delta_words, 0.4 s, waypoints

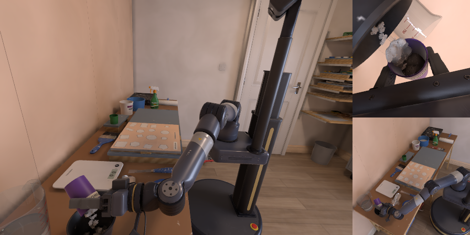R -212 348 315, -99 10 -1, -5 -51 -86, 54. Base. Camera 484, 2 34 94, 100 -7 0

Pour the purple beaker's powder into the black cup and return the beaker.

R right 10 up 3 near 7 tipaway 15 ccw 4 tipleft 9 close 5 B500500500
